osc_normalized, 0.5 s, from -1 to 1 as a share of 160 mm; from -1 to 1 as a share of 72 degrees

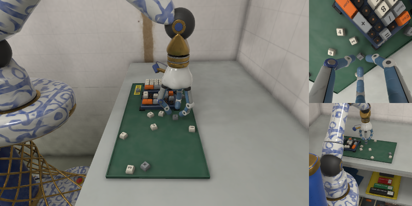R 600 -24 43, 0 -1 -100, 97 25 -1, 30, tips 0 -23 147, 20 12 147, -20 11 146. Base. Camera 554 -497 372, -4 84 -54, 100 3 -3

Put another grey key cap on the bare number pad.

[0.000, -0.003, -0.001, 0.000, 0.000, 0.000, 0.48, 0.000, -0.021, 0.000, 0.017, 0.009, 0.000, -0.015, 0.010, 0.000, 0.000, 0.000, 0.000]
